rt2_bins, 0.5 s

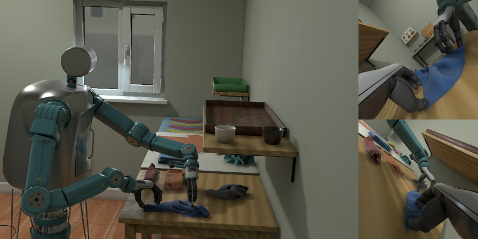R 453 -148 25, 31 21 -93, 77 52 38, 37, tips 15 21 124, 21 73 126, 4 73 126. L 609 -69 24, 6 -36 -93, -15 92 -37, 36, tips 14 -22 124, 21 -73 125, 4 -73 125. Base. Camera 613 -1772 710, -4 98 -21, 100 4 4

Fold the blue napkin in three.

0 122 121 128 128 128 128 147 128 128 128 128 128 128 128 128 128 112 138 128 128 128 128 151 129 129 128 128 128 128 128 128 128 128 128 128
